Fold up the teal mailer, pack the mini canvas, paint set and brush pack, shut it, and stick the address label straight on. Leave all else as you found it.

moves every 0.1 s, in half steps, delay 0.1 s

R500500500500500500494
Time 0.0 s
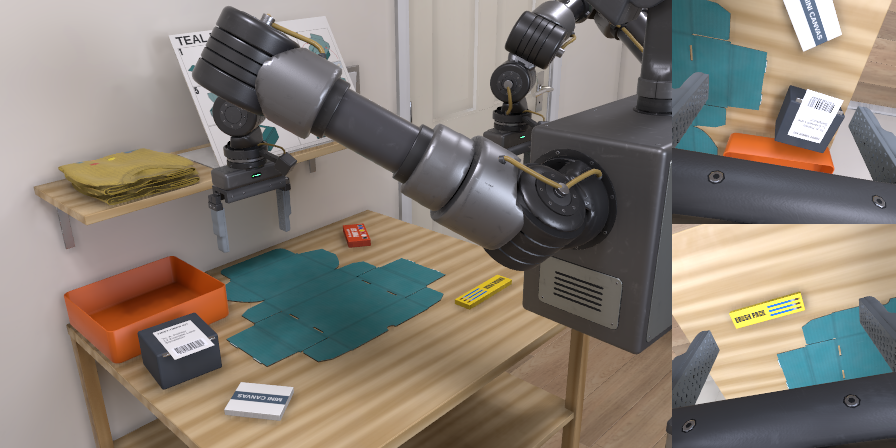C521 R578605555500600500424500435110e624513592 L463602507499600500424499435110e476521447

R498508512500508500500 L503490501500518500500
R492524529500520500483 L507474501500544500500
R486550545500544500500 L513472501499572498500
R484578552500570500485 L519488503497588499500e516478507
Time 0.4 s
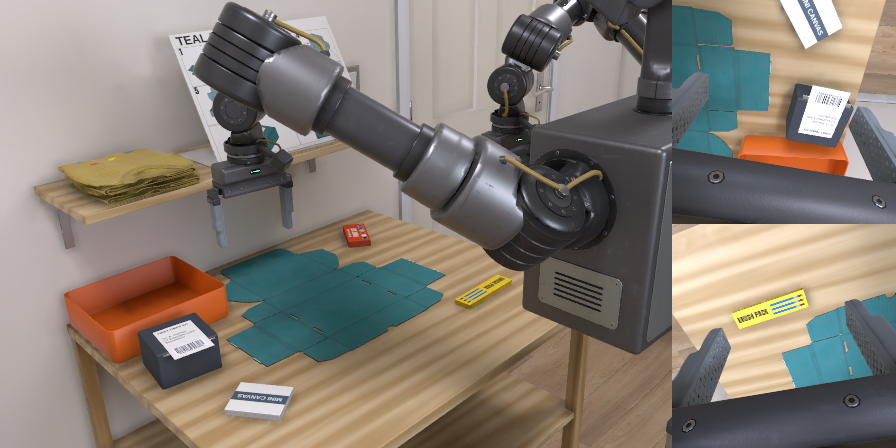C521 R577609559500600500416500445090e624517594 L464598507500600500410500456110e477519447

R483600552500586500500 L526510505497596499500e511486511
R481614555500592500485 L533524506496600500500e507490512
R481618555500592500500 L541534505498600501500e503498512
R481618555501592502496 L550544506498600501500e499506513
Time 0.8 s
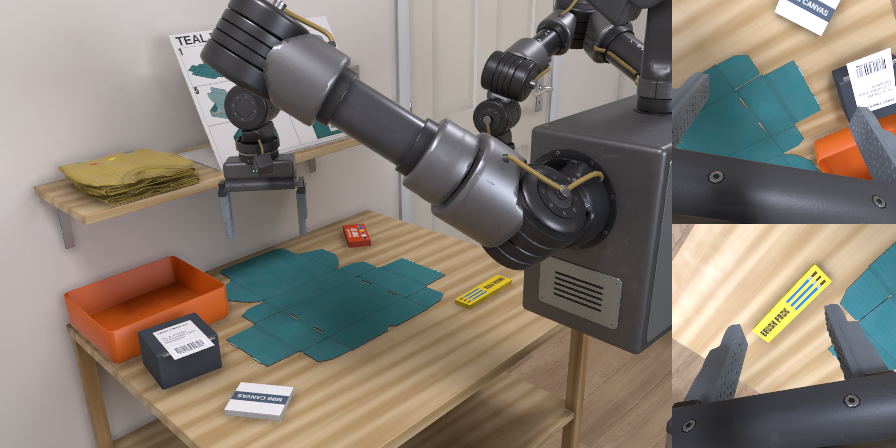C521 R574629570501600499400501499061e619533601 L469602508499600498402500518110e479517449

R484610550503592501500 L554550506498598501500e493516516
R486602545503594501500 L559556508498600501500e485528521
R488592535501586502500 L561558507498600501500e482534525
R492588527501572502500 L563562507498600501500
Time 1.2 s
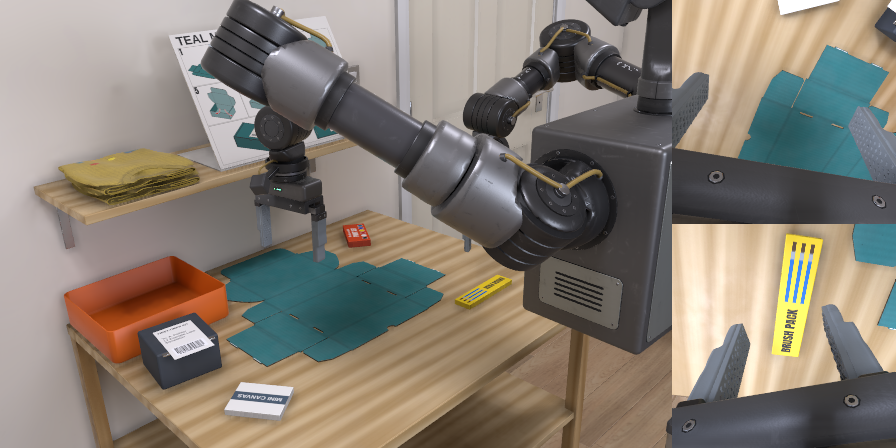C521 R571649578501600500417501555058e616549606 L480612509497600497432500574110e477521453

R494566517501550502500 L561560507499600503500
R499536507 L561558507499600503500e488536535
L557554507501598502500e488540533
L549548504501596502500
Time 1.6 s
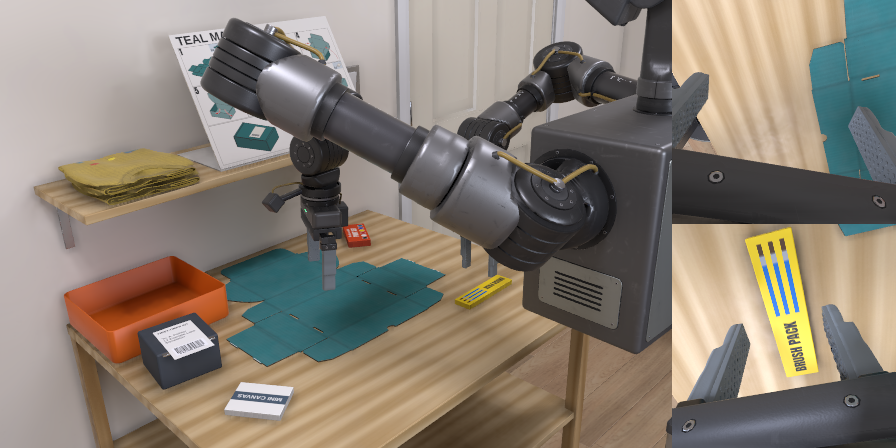C521 R570658580500600500431500572058e615557607 L491623511494600499491500600110e475527459

R498498501500500500500 L541542505501594502500
L535536505502594504500
L526524505501574502500
L513512501503542501500
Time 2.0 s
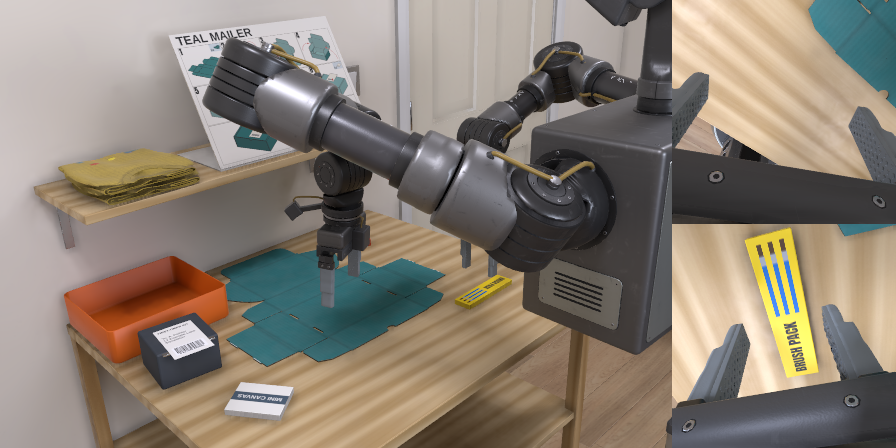C521 R570657580500600500431500572058e615557607 L498630511493600503544500590110e474531463

L504502498
hold
hold
L507506501500534500500e501500502
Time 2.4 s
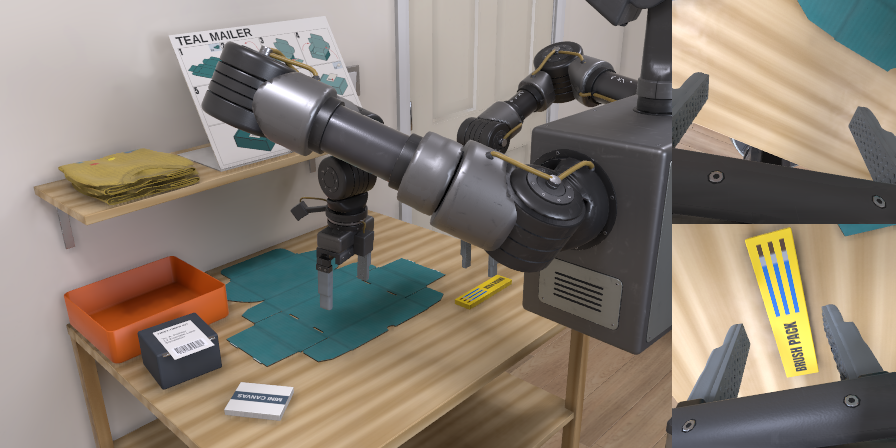C521 R570657580500600500431500572058e615557607 L499631511493600505553500585110e473532463

L512512504501562502500
L512510502501556502500
L506506500500528500500
hold
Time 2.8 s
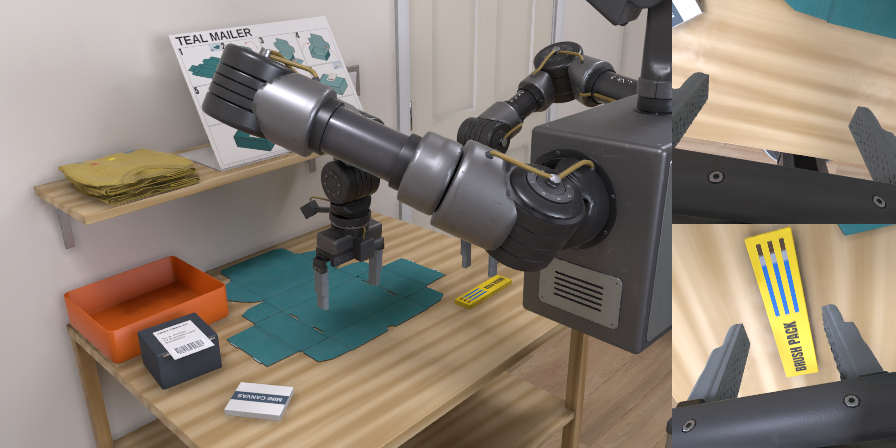C521 R570657581500600500431500572058e615557607 L500632512494600507576500565110e473533464

L500500500
hold
R506510504
R514530514
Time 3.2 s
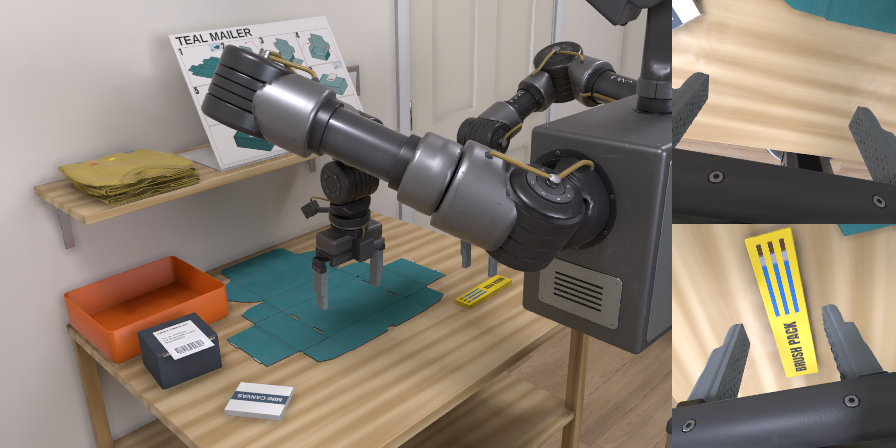C521 R570657580500600500431500572058e615557607 L500632512495600507577500564110e473533464

R518548518
R518560517
R511558511500498500500
R504550505
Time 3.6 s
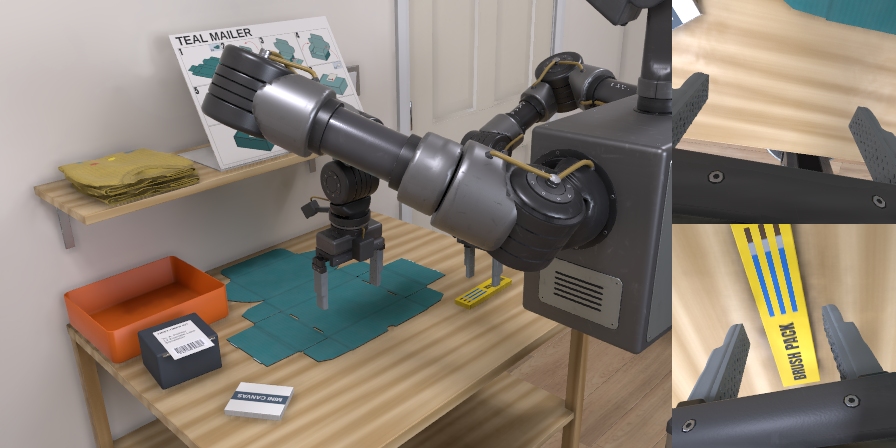C521 R573666583500600500431500572058e617562609 L500632512495600507576500564110e473533464

R500532500
R499516498
hold
hold
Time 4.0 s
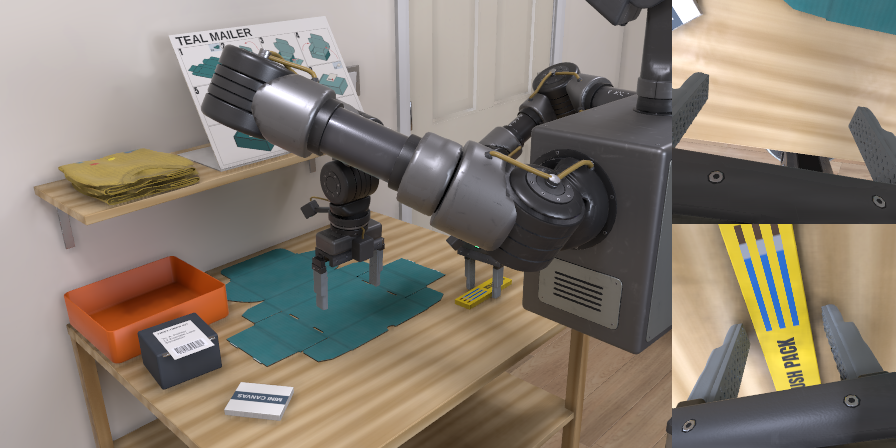C521 R573672584500600500430500572058e617568609 L500632512495600507576500564110e473533464

R500500500500500500472
hold
hold
hold
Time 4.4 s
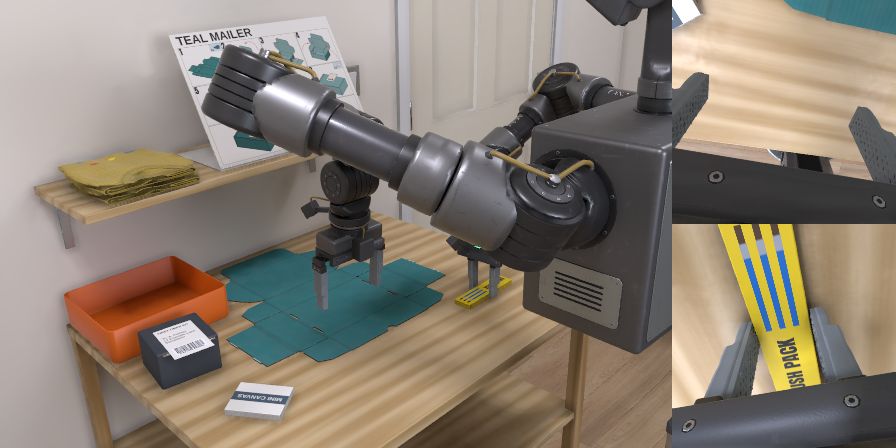C521 R573672584500600500430500572040e617568609 L500632512495600507576500564110e473533464

hold
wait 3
R502458499e504460500
R506416500
R523384499
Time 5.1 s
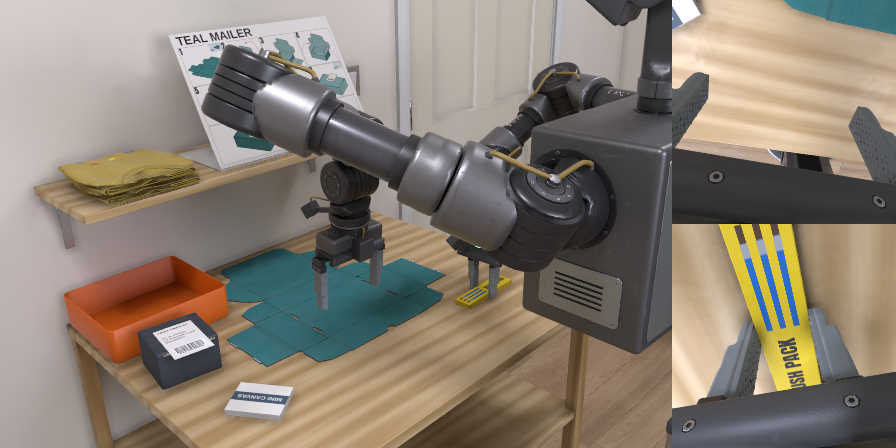C521 R573668584500600500430500572038e618562609 L500632512495600507576500564110e473533464

R552392496
R591432495500502500500
R616482494
R602546497
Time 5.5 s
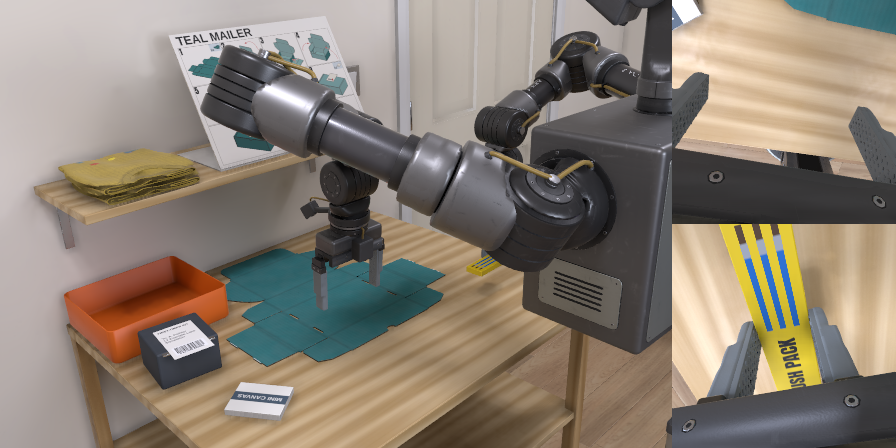C521 R585651583499600500431499572038e632552612 L500632511495600507576500564110e473533464

R568588498
R532600498e501578508
R510584498e490564502
R500552500
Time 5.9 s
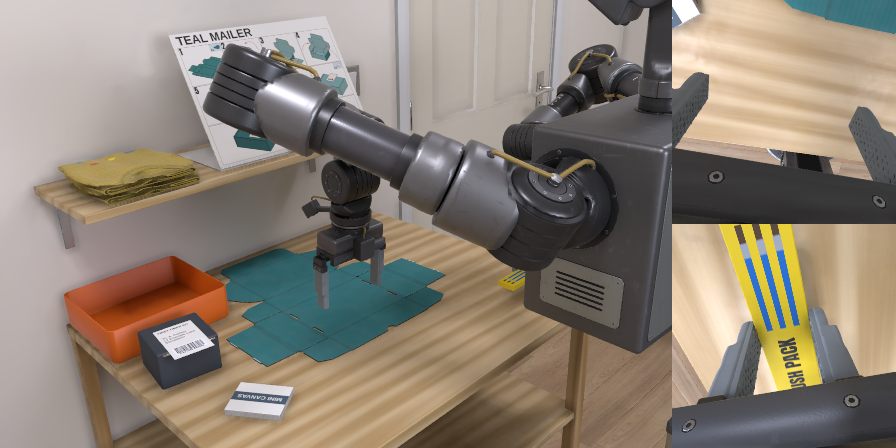C521 R597666582500600500431500572038e636564615 L500632512495600507576500564110e473533463

R500528500
R501512502
R502510499
hold
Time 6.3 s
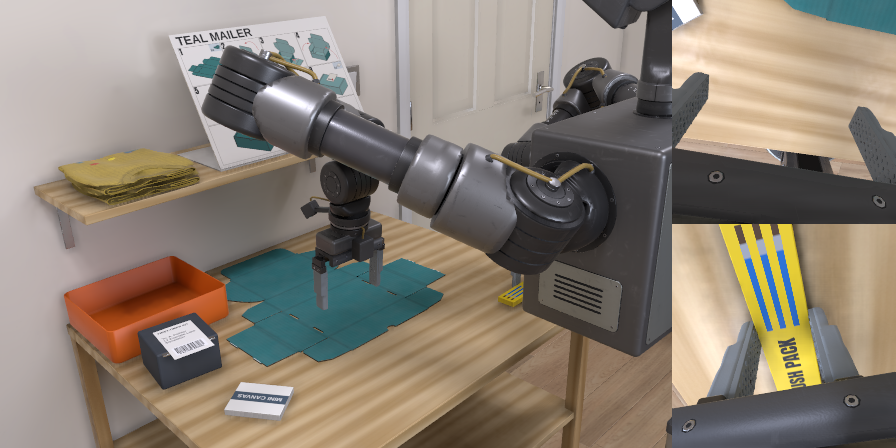C521 R597671583500600500431500572038e635567615 L500632512494600507576500565110e473533463

hold
hold
hold
hold
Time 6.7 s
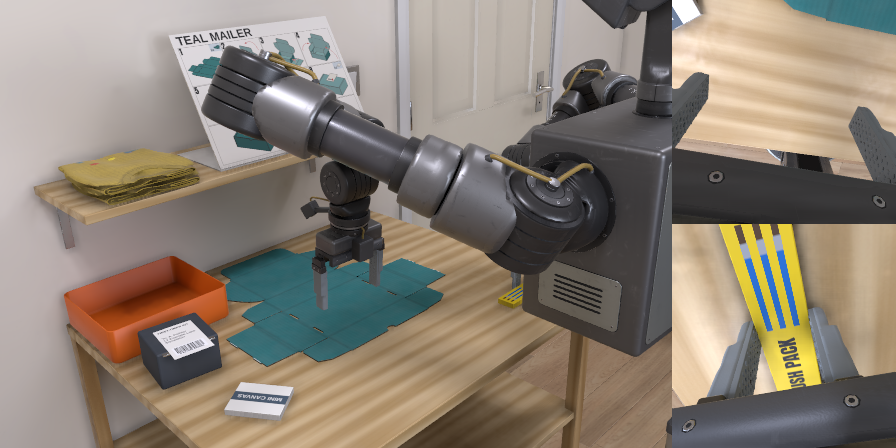C521 R597672582500600500431500572038e635568615 L500632512495600507576500564110e473533463

R500500500500500500516
hold
hold
hold
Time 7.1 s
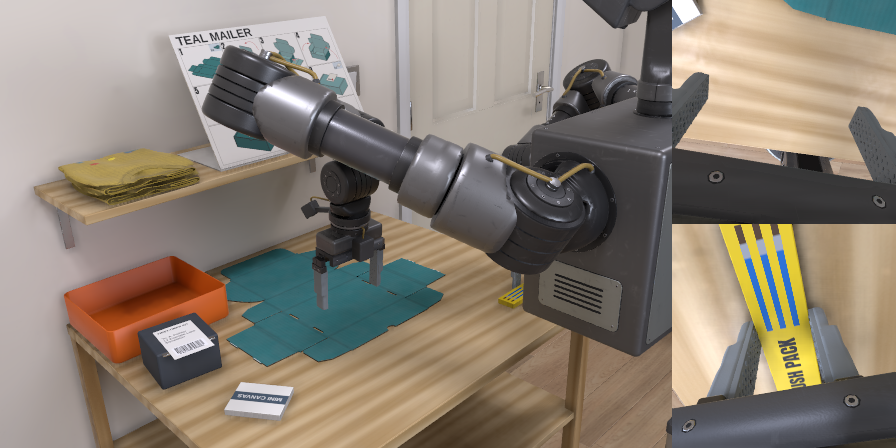C521 R597672582500600500431500572051e635568615 L500632512495600507576500564110e473533463

hold
hold
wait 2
R500486500 L464524512501498502460
R500470500 L430548529503496503460
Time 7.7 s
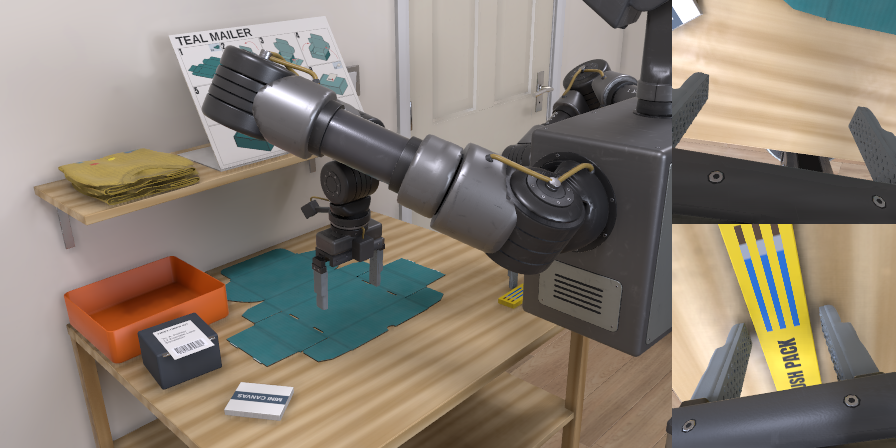C521 R597672582500600500431500572054e635568615 L500632512494600507576500564110e473534463

R500448500 L404578539504494505460e468580500
R496436500500506500491 L401598543506496504460
R484434502498534501500 L412616538506496504460
R464446508497566503473 L429618531504496505460e484604513
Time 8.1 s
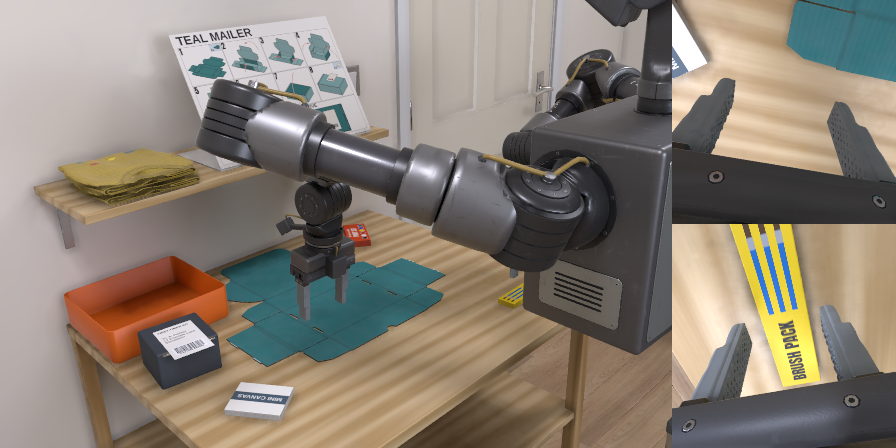C521 R597664582499600500432500573054e637561615 L486644518493599509575500566066e469545464

R431462515496592506500 L458582519503498503460e490578508
R397476523497602508475 L482538509501498502463e494542502
R371484527497604510500 Le497510499
R362490528499602509486 L500502500
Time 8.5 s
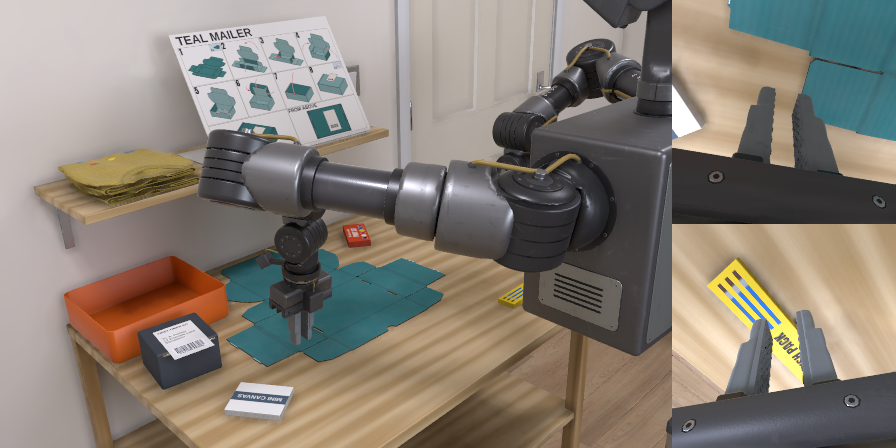C521 R582655586495600499485500599010e630557613 L476660523491599510573500568001e466560466

R362494528502604510500
R372502526504604509500
R402524520506596509500
R436544513505582507500
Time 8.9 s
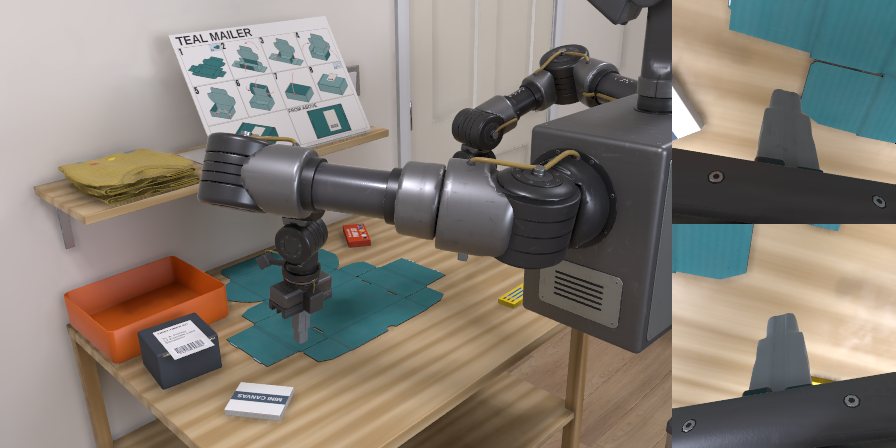C521 R557655591491599505550500587000e613561607 L476661523491599510573500568000e466560466

R471540508504552505500e465534484
Re486510493
hold
hold
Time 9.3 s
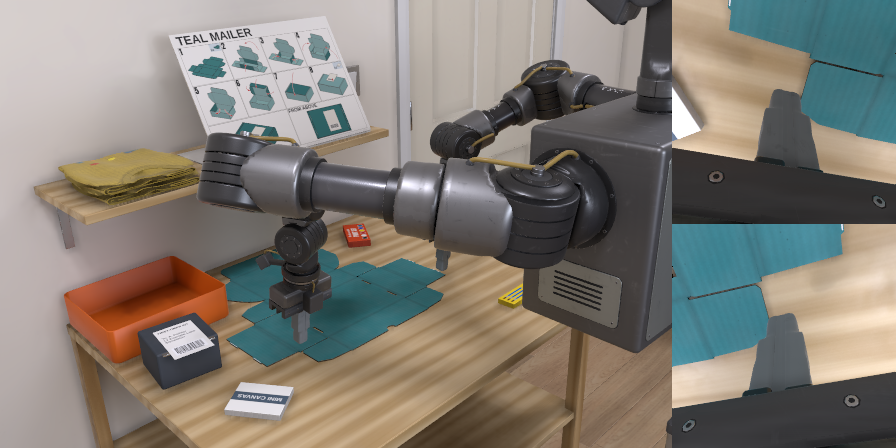C521 R551661592491599510574500568000e609565605 L476661523491599510573500568000e466561466

hold
hold
R500520500 L501518502
R498538501 L499536503
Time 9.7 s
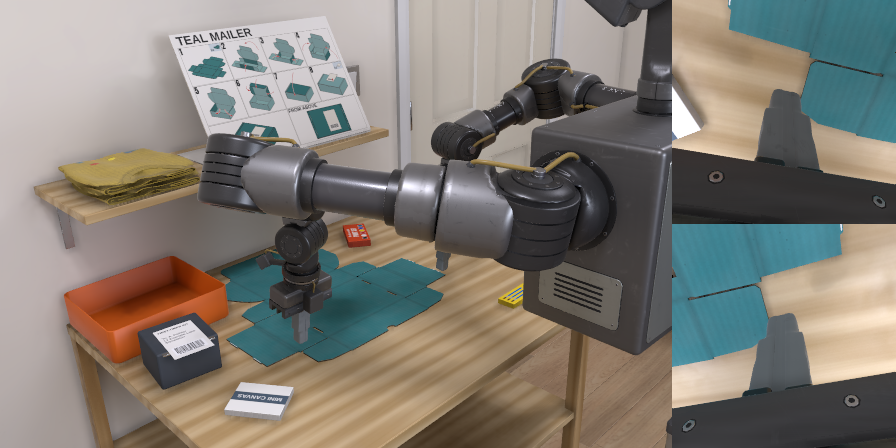C521 R551660592490599510573500568000e609565605 L476661523491599510573500568000e466560466

R496550500 L500550504
R494548500 L498550505
R495540498 L502540504e503522512
R497530497 L503528503e503516512
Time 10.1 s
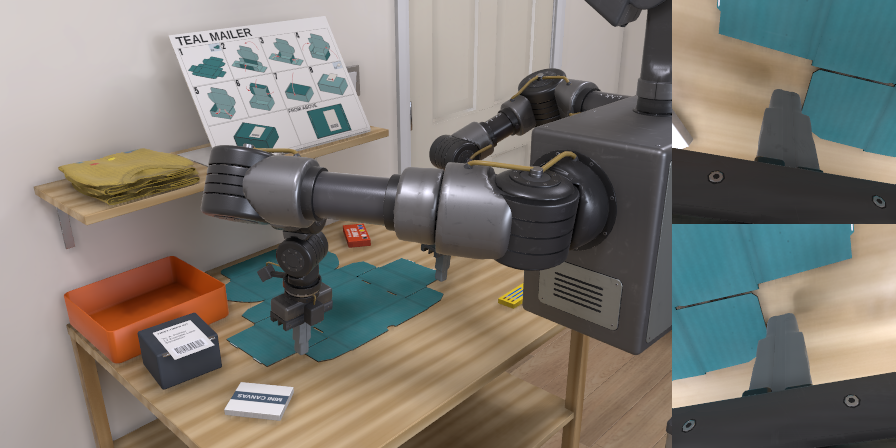C521 R551668592491599510573500568000e607570604 L476668523491599510573500568000e467566468

R497518497 L504516505503500501500e502506506
R497512497 L506512504e502508504
R493508492 L509510507
R488502487 L513504510
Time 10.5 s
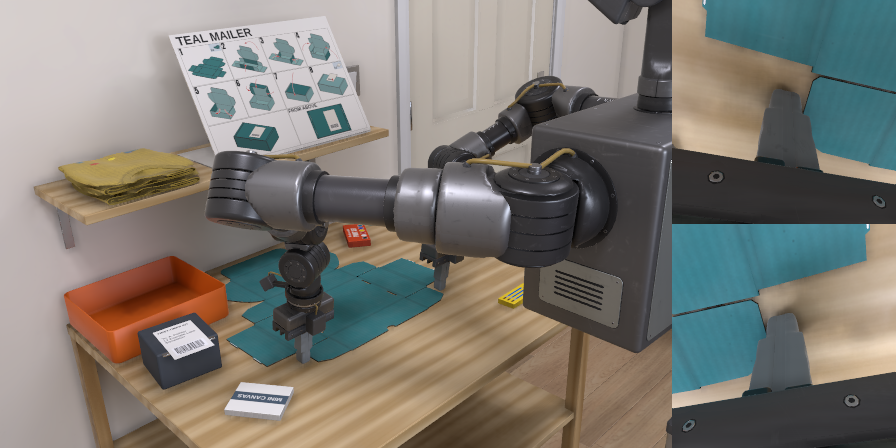C521 R550673592491599510573500568000e606574603 L476673524490599511573500568000e467568470

R489504489 L513504512
R495504493 L514504507
R509502490 L522504500
R525502481 L535504490
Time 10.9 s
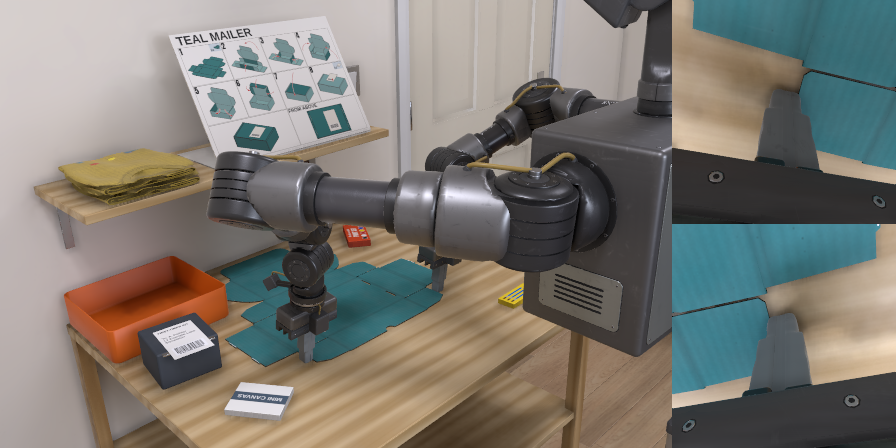C521 R549673590491599510573500568000e605574602 L478673525489599510573501568000e468568471

R542502470 L550504480
R554504463 L564504472
R560504461 L573504466
R562504457 L574504465
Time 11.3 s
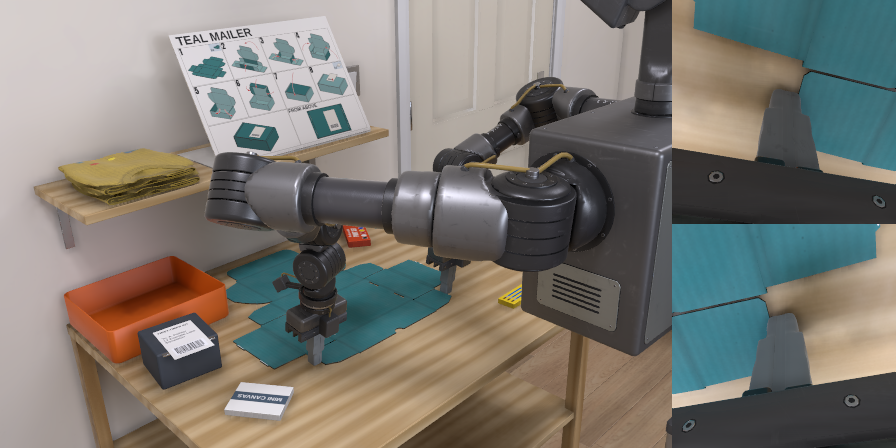C521 R556673586491599511574499568000e609574605 L484673521488599511573501568000e467569470

R561504460 L573504466
R561504458497500499500 L571504467
R552504464e516500507 L564504472e507504517
R545504468 L557504475e503504514
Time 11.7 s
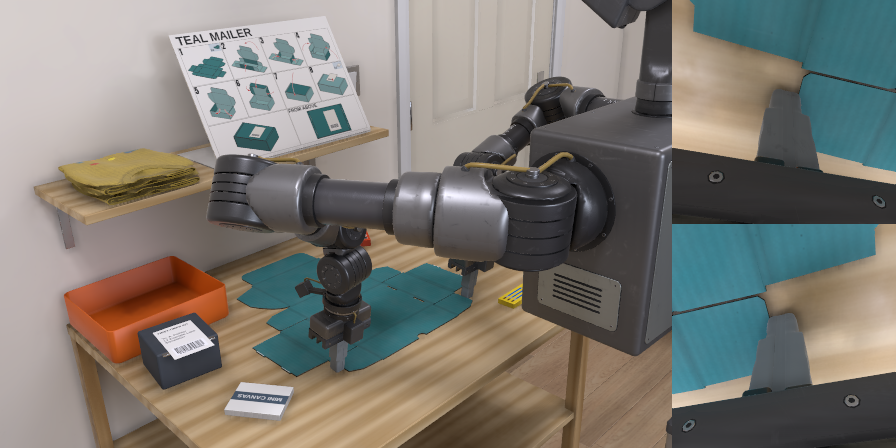C521 R566673580490599511574499568000e613574607 L495673515488599511573501568000e468569471

R534504477 L540504482
R521502489 L523504488
R520500501 L506502489
R519498510 L497500486
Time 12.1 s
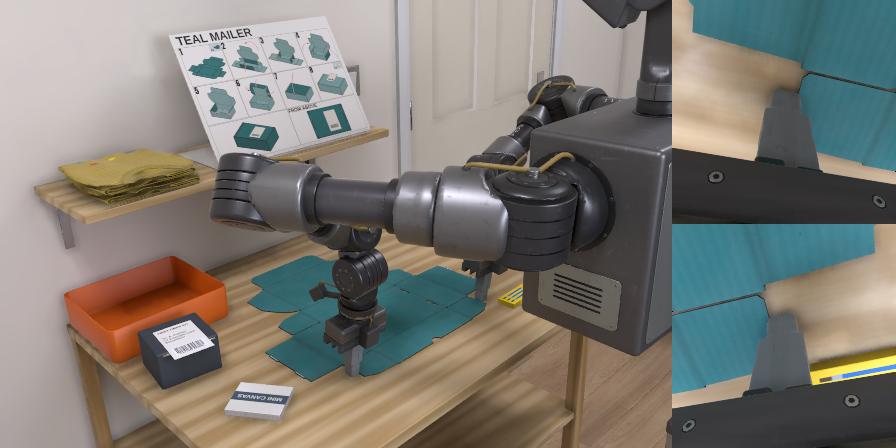C521 R571673577491599511574500568000e615574608 L500673512489599511573500568000e468570472

R515498511 L494498485
R507498506 L494498491
hold
hold
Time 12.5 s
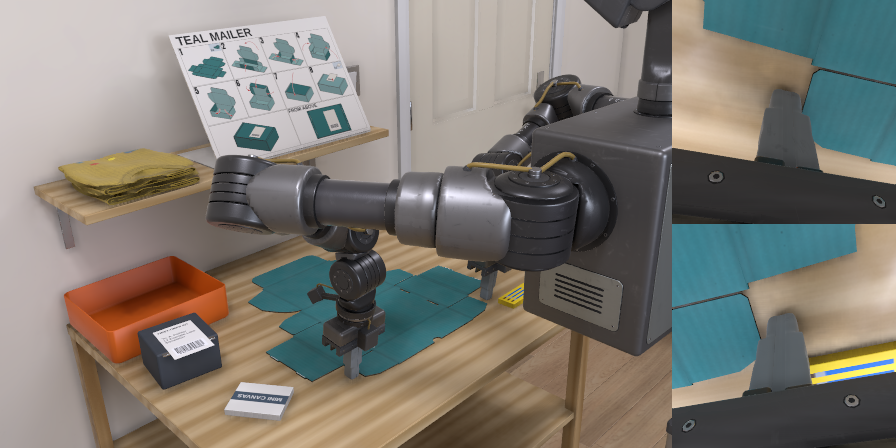C521 R574673579490599510573500568000e618574609 L499672510490599511573500568000e467570469

hold
R500478500 L500478500
R497454503 L497456503
R482430525 L482430525
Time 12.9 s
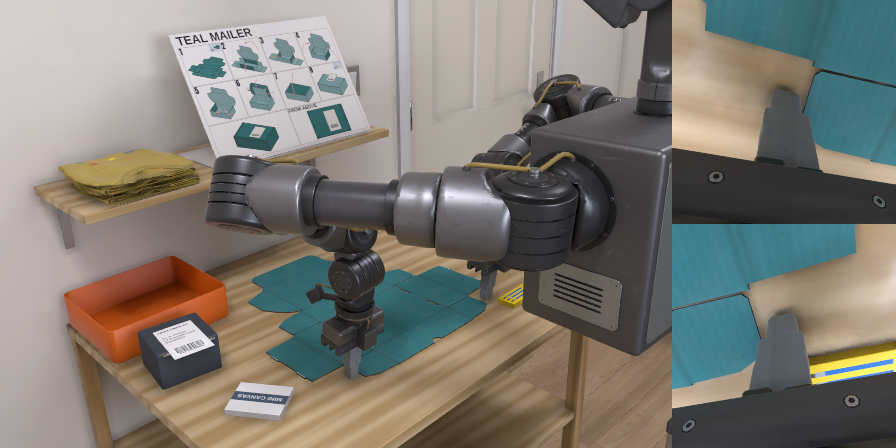C521 R573671579491599510574500568000e618571609 L499670510491599511573500568000e467567468

R462420550503500501500 L461420548501500502500
R440424574507500506500e506438498 L437422573505500507500e505438502
R423436587511500511500e498450494 L423436586511500511500e507454506
R411456595514500514500e488470492 L410456593514500514500e506474509
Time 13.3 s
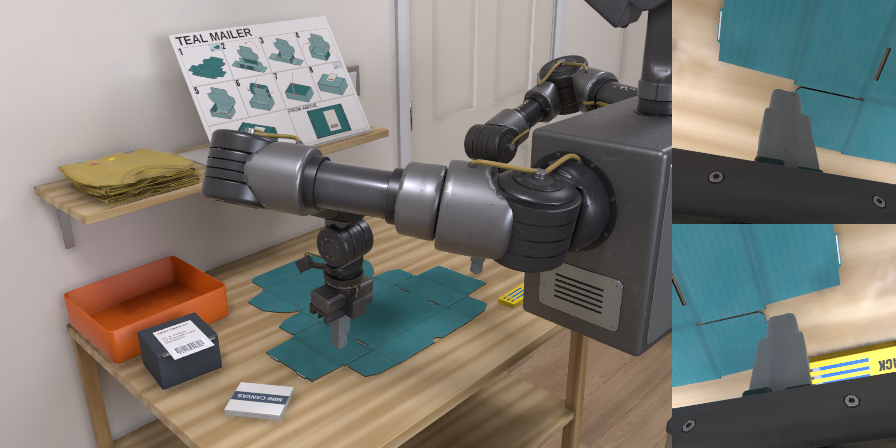C521 R566656589488599513573500568000e619560609 L491656519488598513573500568000e468556469

R407472594514500514500e478488488 L406472592514500514500e506492515
R403486596516498513500 L401488592514500514500e506506521
R405500595514498514500 L405500591514500514500e507512523
R416526584511500511500 L414526580511500511500e509530533
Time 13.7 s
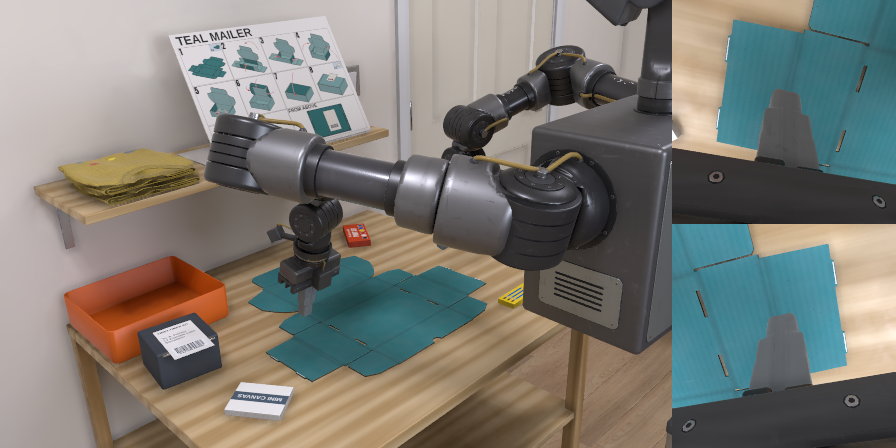C521 R548651606480596521573500568000e614559607 L473651537480596521573500568000e469556472

R433546568507500506500 L431546565e511542539
R460540540 L458540539503500503500
R483522518
R498504501 L499504503
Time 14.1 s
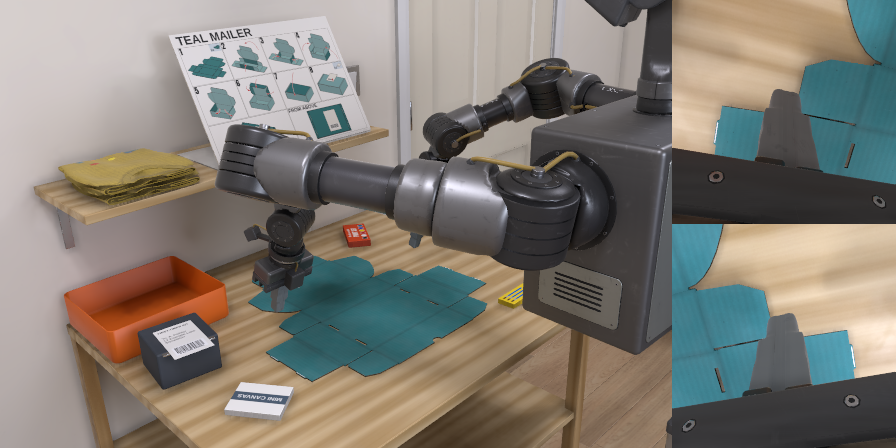C521 R537658618478594525573500568000e608565604 L462658548477594525573500568000e471562477

hold
hold
L500502500
hold
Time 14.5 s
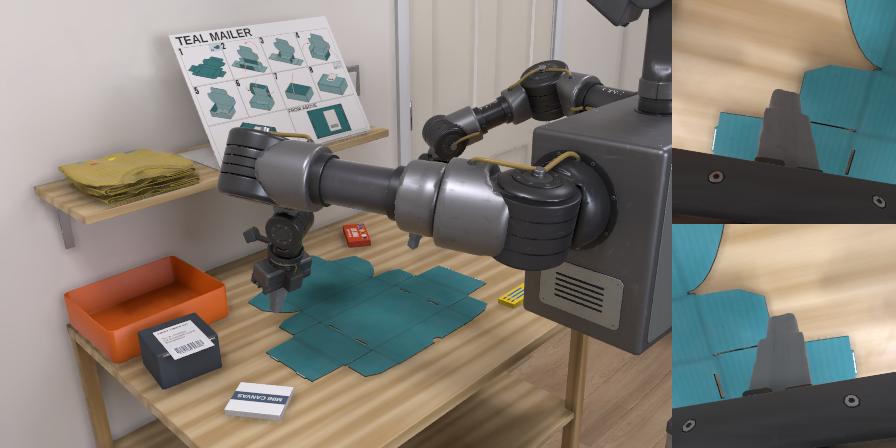C521 R537658618477594525573500568000e608565604 L462658548477594525573500568000e471562477

R497502499 L499502498
R499502498 L500502500
hold
hold
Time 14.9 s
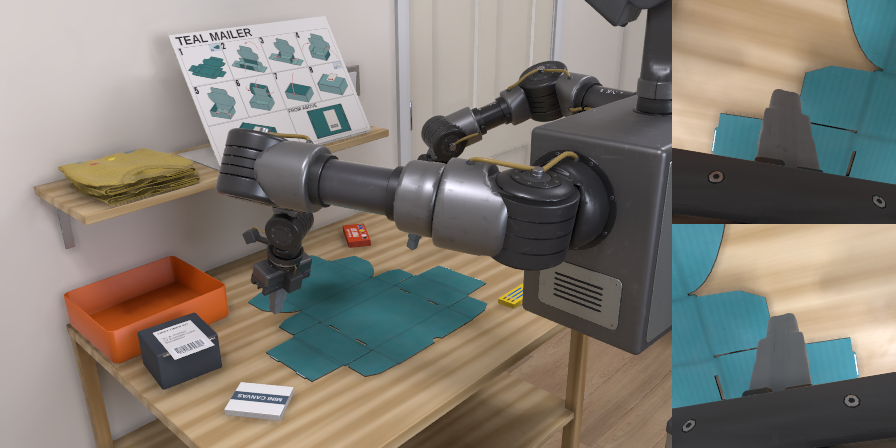C521 R537658618477594525573500568000e608566604 L462658548477594525573500568000e471562477

L500500500
hold
R500512500 L502510499
R500534500 L502532499
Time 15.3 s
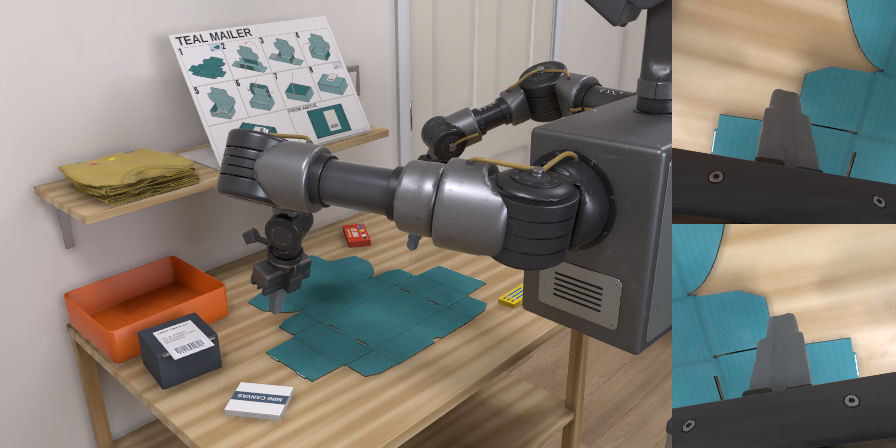C521 R537658618477594525573500568000e608566604 L462658548477594525573500568000e471562477

R500554500 L503554501
R500562500 L501564502
R500554500 L501556502
R499540498 L503540501
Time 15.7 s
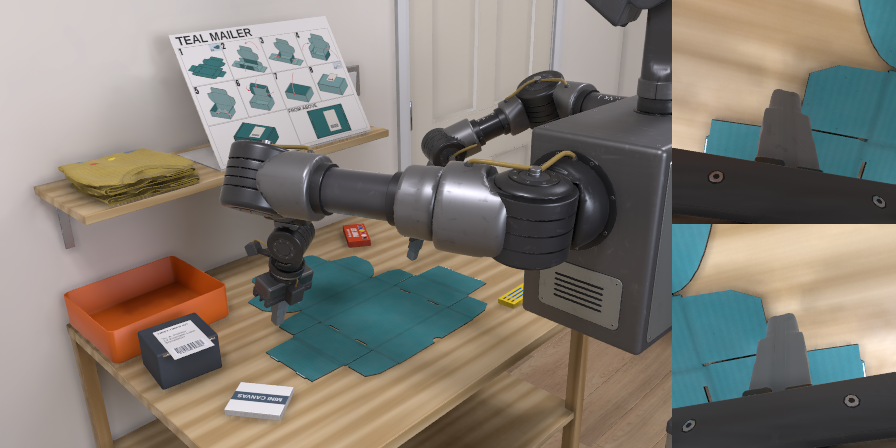C521 R537668618477594525573500568000e606573603 L462668548477594525573500568000e471570479

R496524495 L503522503
R496514495 L503514503
R493510492 L507510508
R487506488 L513506512
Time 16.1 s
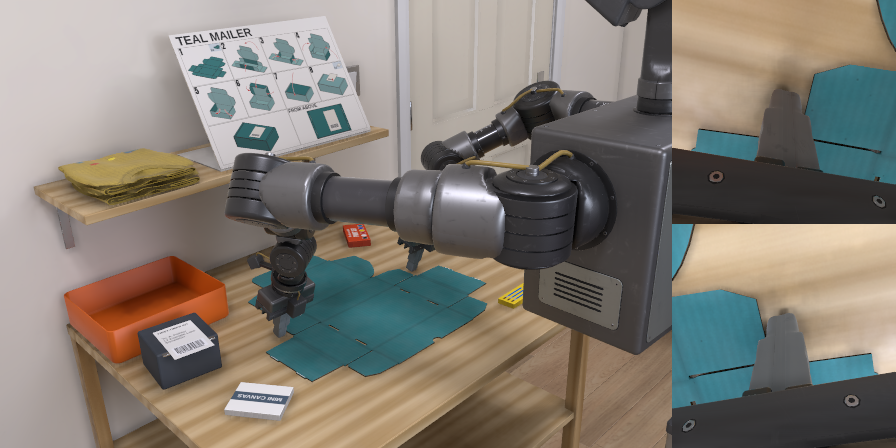C521 R536672617477594525573500568000e605576602 L463672549477594525573500568000e472572481

R483506485 L518508517
R486506486
R490494491 L509494511
R487470490 L510470513
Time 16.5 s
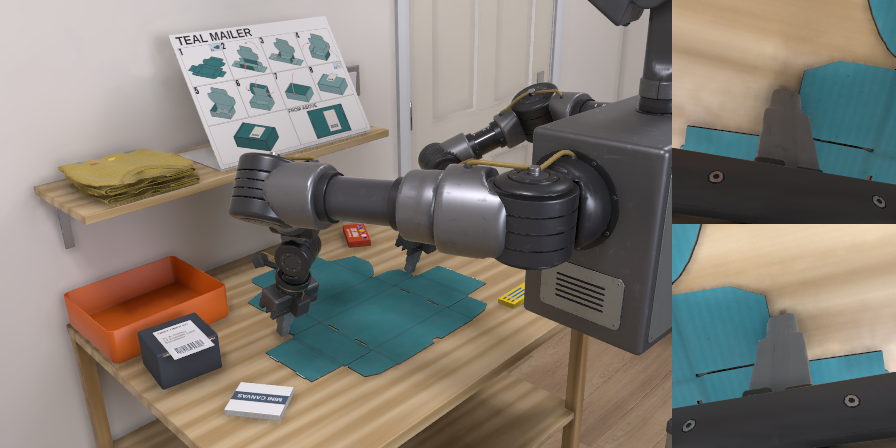C521 R535672616477594526573499568000e603577601 L464672550476594525573501568000e473573482

R483448485 L516450517e503462507
R478436477 L525438524
R483450479 L522450517
R498472496 L504470500
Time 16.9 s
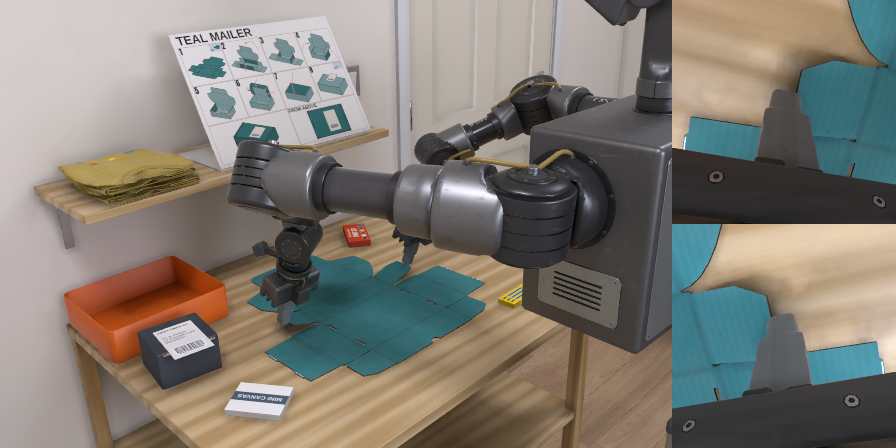C521 R533663614478594526573498568000e602570601 L466664552475594525573501568000e474565484

R518498518 L482498482501500497500
R533516534 L464518469
R534522529 L468524470
R522516517 L482514482
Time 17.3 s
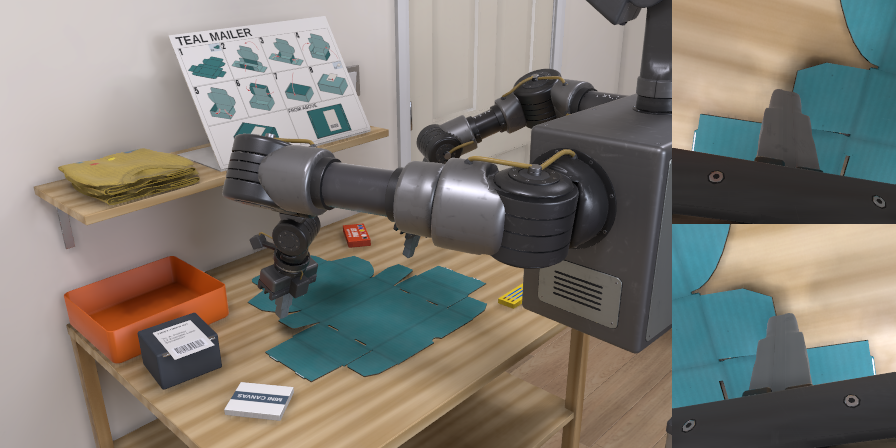C521 R535663617477594525573500568000e606570603 L463663550476594525573500568000e472565480

hold
hold
hold
hold
hold
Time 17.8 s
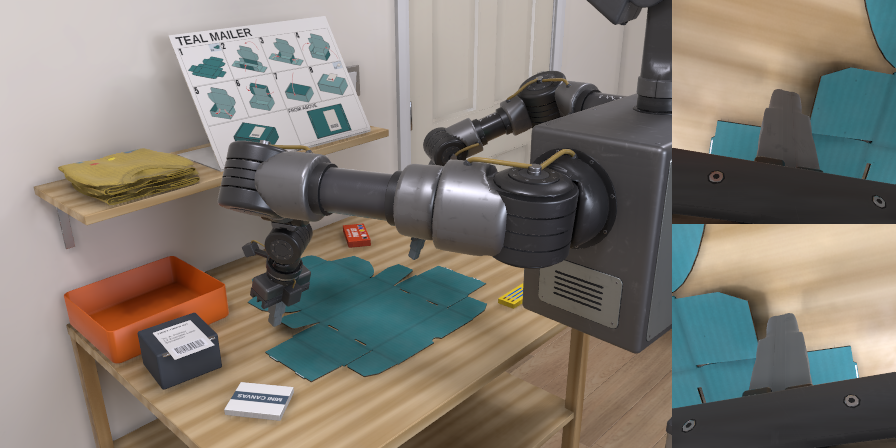C521 R538665619477594525573500568000e608571604 L461665547477594525573500568000e471567478

R502496499 L502496499
hold
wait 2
R498512496 L503512501
R496524495 L503524503
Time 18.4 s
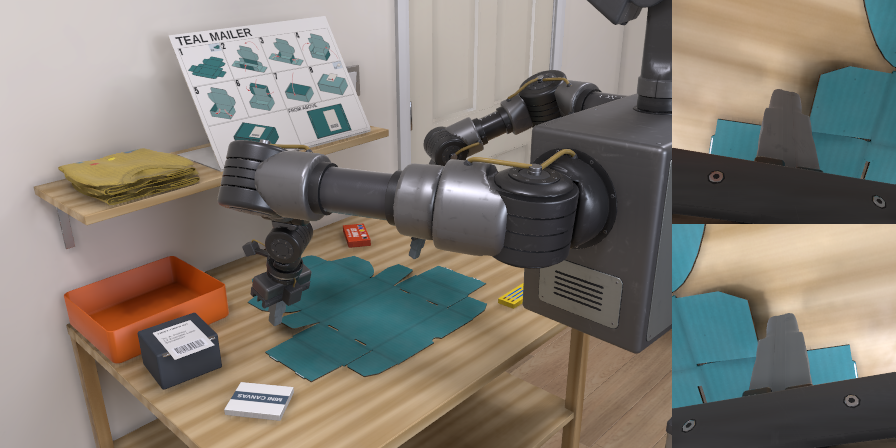C521 R538664619477594525573500568000e608571604 L461664547476594525573500568000e471567478

R494534491 L507534506
R493534492 L506534509
R489528489 L508526510
R487518488 L512518508
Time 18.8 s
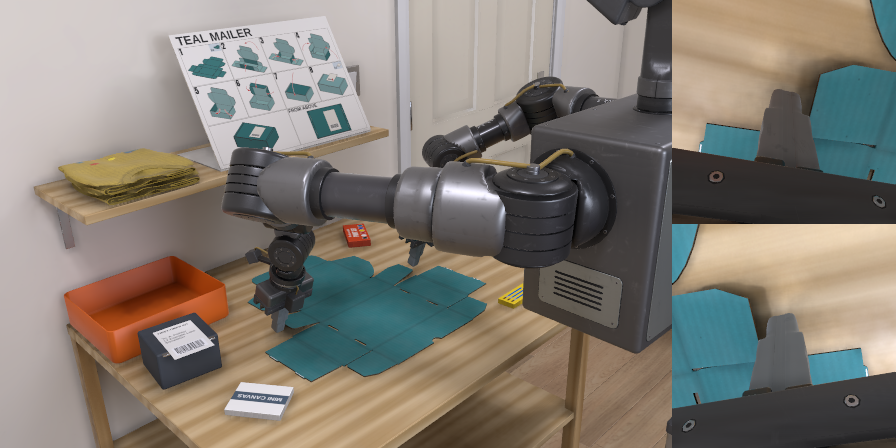C521 R537670617477594525573500568000e606574603 L462670548477594525573500568000e471570480

R486508486 L516510513
R487502484 L517502515
R487488488 L514488514
R486474486 L513472512
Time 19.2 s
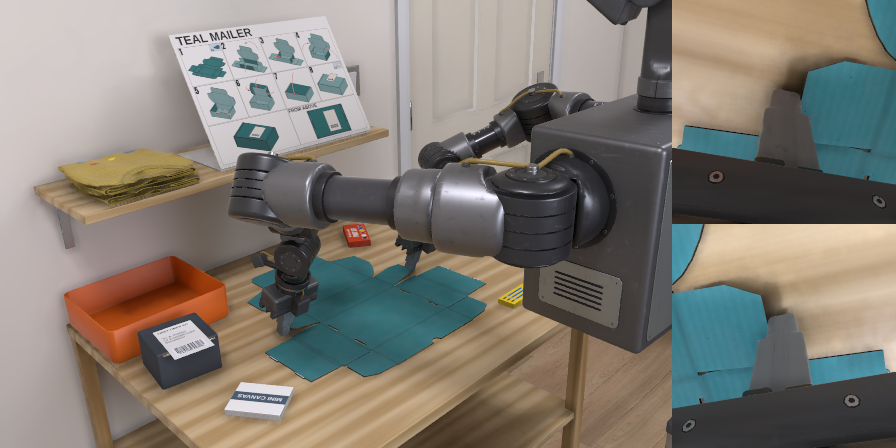C521 R534672615477594525573499568000e603576601 L464672550476594525573501568000e473572482

R482458483499500503500 L518460517
R480454478 L521454520
R474456474 L527456524e511464515
R469460472 L531458528
